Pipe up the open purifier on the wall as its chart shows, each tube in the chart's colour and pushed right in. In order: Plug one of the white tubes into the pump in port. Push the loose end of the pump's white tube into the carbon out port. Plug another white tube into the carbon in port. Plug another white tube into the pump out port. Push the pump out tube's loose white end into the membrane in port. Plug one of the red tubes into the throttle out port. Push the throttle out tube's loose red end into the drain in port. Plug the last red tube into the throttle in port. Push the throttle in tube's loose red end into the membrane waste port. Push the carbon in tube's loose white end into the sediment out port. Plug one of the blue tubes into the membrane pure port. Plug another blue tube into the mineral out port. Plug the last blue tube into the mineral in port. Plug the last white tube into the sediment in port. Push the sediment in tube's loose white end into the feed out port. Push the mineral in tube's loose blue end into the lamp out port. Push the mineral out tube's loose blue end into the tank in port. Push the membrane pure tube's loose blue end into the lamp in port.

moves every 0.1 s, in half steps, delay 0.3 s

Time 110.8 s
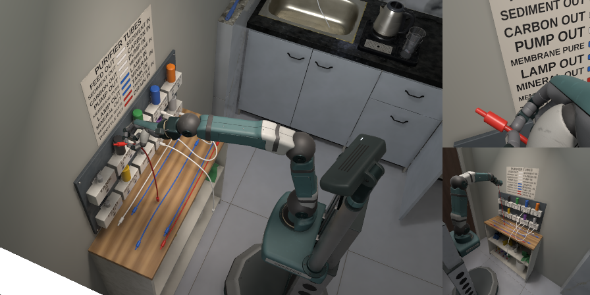C553 R441785466434561455443499582000t518537607i519552608m506545563e580766453

R593498554480526480500t501517489i503485489
R595512547480526478500t502519488i504484488
R596520541480526478500
R595522540480526478500
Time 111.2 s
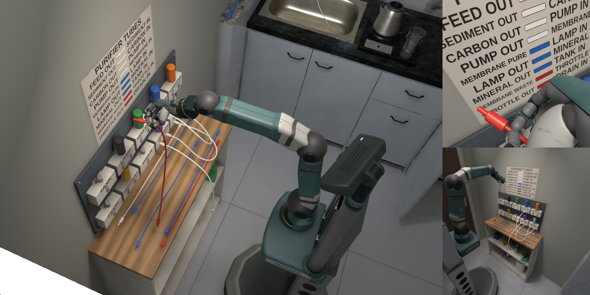C553 R459776479432561459462519590000t518537607i519552608m506545563e589765453

R593522541481526479500
R593526544483526478500
R592534550483528478500
R593544560484530480500
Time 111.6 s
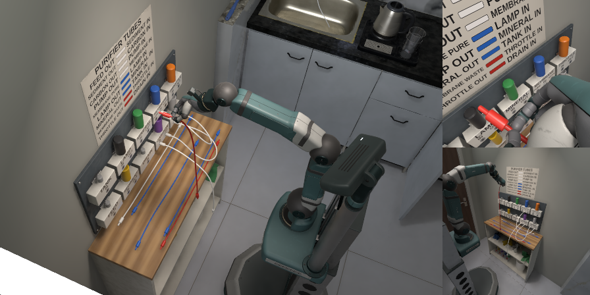C553 R479780488434565462484537592000t518538607i519552608m506545563e599764450

R590556572488530481500
R583566583493528485500
R573576590497522487500
R563584596501518489500
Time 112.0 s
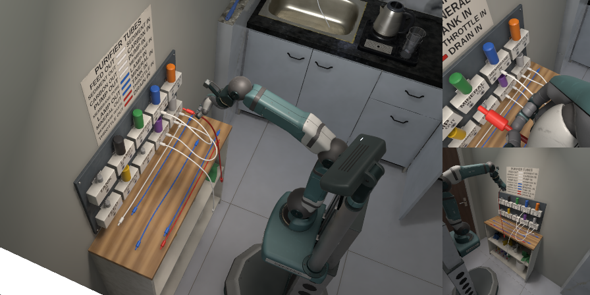C553 R499787499435569468509548587000t518538607i519552608m506545563e605764446

R553588600503514490500
R550592603505512491500
R549592601507508492500
R549590599507508492500
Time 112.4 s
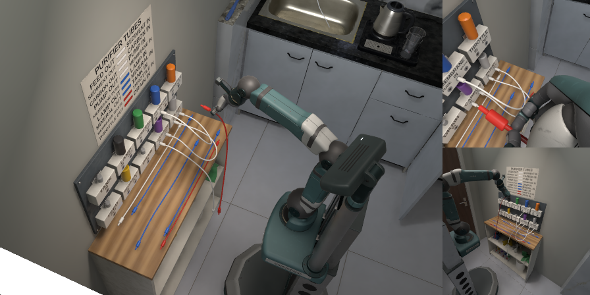C553 R512803517437574477526549583000t518538607i519552608m506545563e606764444

R545592602505506493500
R536592607505506493500
R520588606505502493500
R502582606503500495500
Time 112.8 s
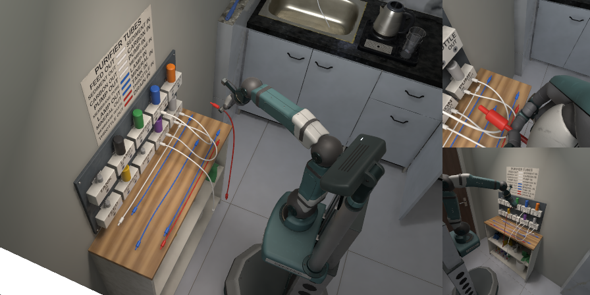C553 R521822537439578483534545583000t518538607i519552608m506545563e600764449

R482574600503498495500
R463562595503496498500
R447552588502496499500
R433546580502494499500
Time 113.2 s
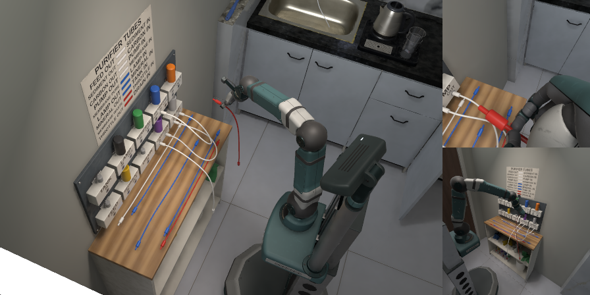C553 R523839559443581486537541583000t518538607i519552608m506545563e591766464

R424542578503494500500
R420538576503494500500
R424534568501494502500
R431526554
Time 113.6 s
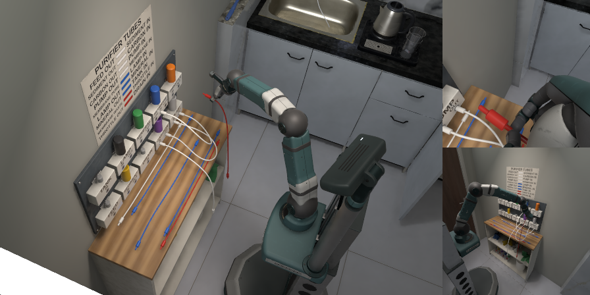C553 R510849577444582484535540585000t518538607i519552608m506545563e579773483

R437518539501496502500
R443510527503494500500
R458506518
R478502507501498502500
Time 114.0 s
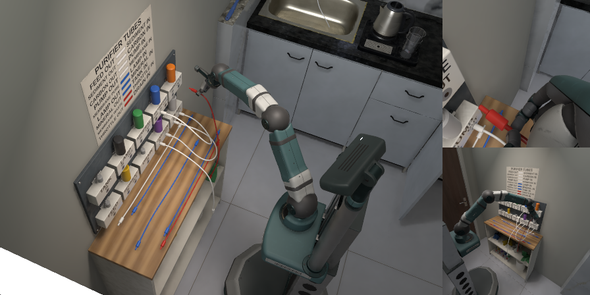C553 R495855590445581482532540586000t518538607i519552608m506545563e567787498

hold
hold
hold
hold
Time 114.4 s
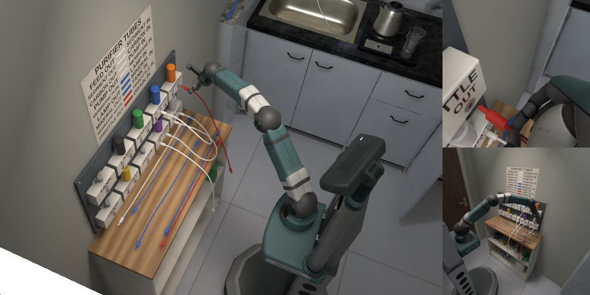C553 R488856593445581481530540587000t518538607i519552608m506545563e562794503

hold
hold
hold
R498500501
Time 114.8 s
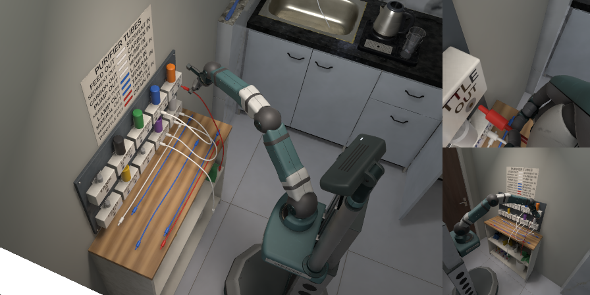C553 R488856593445581482529540587000t518538607i519552608m506545563e562794503

R496500501
R490500500
R488500501
R488500501
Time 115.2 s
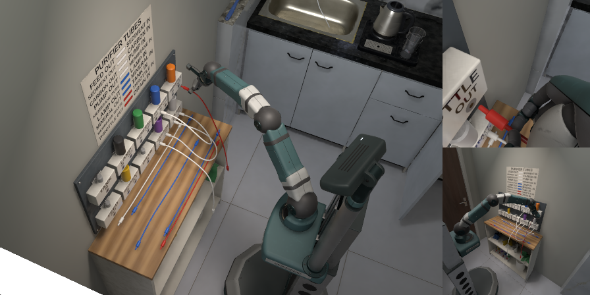C553 R488856593445581482529540587000t518538607i519552608m506545563e562794503

R490498503
R495500507
R499500511t501515490i503486490
R500500510t501511493i502489493m500500499
